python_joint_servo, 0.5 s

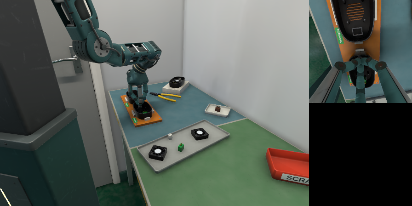R joints 26 9 76 37 -100 69, 394 -79 850, 1 0 -100, -5 -100 0, 0, tips 0 -7 153, 7 4 153, -7 4 153. Torso joints 834. Base. Camera -333 -347 1210, 87 23 -43, 24 -97 -4
arm.servo_j([0.449, 0.157, 1.327, 0.649, -1.753, 1.201])
arm.gripper.move(0.000)
arm.move_thumb(0.000, -0.007, 0.153)
arm.move_index(0.007, 0.004, 0.153)
arm.move_middle(-0.007, 0.004, 0.153)
torso.move(0.834)
base.move(0.000, 0.000, 0.000)

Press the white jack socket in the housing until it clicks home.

arm.servo_j([0.457, 0.179, 1.238, 0.637, -1.708, 1.161])
arm.gripper.move(0.005)
arm.move_thumb(0.000, 0.008, 0.145)
arm.move_index(-0.010, -0.006, 0.142)
arm.move_middle(0.012, -0.007, 0.141)
torso.move(0.833)
